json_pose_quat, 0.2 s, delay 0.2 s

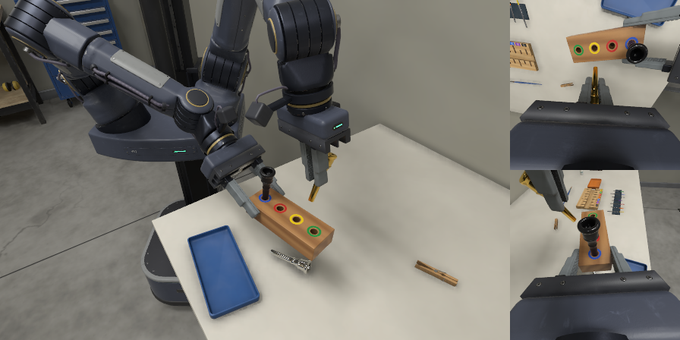R 516 324 152, 60 62 -51, 74 -68 4, 56. L 524 409 217, 8 14 -99, -82 -55 -14, 12. Camera 923 344 544, -78 -7 -62, -5 100 -5
{"right": {"position": [0.516, 0.324, 0.152], "rotation": [0.184, -0.792, -0.358, -0.459], "gripper": 0.056}, "left": {"position": [0.524, 0.409, 0.217], "rotation": [0.082, -0.882, 0.465, 0.000], "gripper": 0.012}}

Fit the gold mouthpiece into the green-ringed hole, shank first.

{"right": {"rotation": [0.185, -0.791, -0.357, -0.461], "gripper": 0.045}, "left": {"position": [0.562, 0.404, 0.239], "rotation": [0.119, -0.830, 0.531, 0.120], "gripper": 0.000}}
